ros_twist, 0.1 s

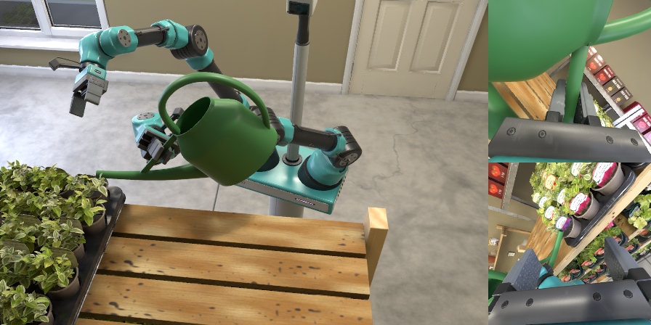R 680 -397 1477, 86 30 -42, -7 -75 -66, 94. L 740 -118 1443, 67 69 26, 41 -64 65, 15. Camera 1468 432 2232, -67 -30 -68, -40 92 -1

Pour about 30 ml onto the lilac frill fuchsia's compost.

right_twist: {linear: {x: 0.000, y: 0.000, z: 0.000}, angular: {x: 0.00, y: 0.00, z: 0.00}}
right_gripper: {position: 0.094}
left_twist: {linear: {x: 0.001, y: 0.014, z: 0.002}, angular: {x: -0.31, y: -0.15, z: 0.01}}
left_gripper: {position: 0.000}
